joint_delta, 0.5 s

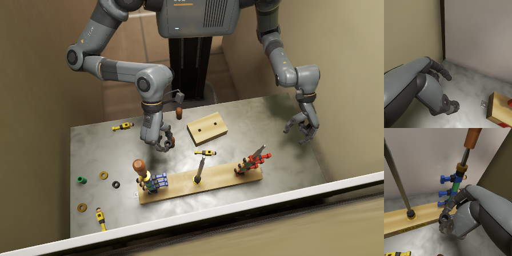R joints 14 47 -36 138 15 -91 100, 495 -144 211, 16 37 -92, 83 -56 -8, 10, tips 17 26 123, 25 61 125, 6 45 63, -14 43 57. L joints -18 22 1 132 10 -71 74, 481 337 151, 38 -43 -82, -63 -77 11, 32, tips 17 -13 123, 27 -80 125, 6 -44 75, -13 -40 66. Torso joints 616. Camera 770 -117 949, -40 8 -91, 10 99 4

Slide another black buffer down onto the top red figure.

R708380441439572395492490t503515496i499486494m500500500r500500500 L500500501501501499500499t500500500i500500500m500500500r500500499
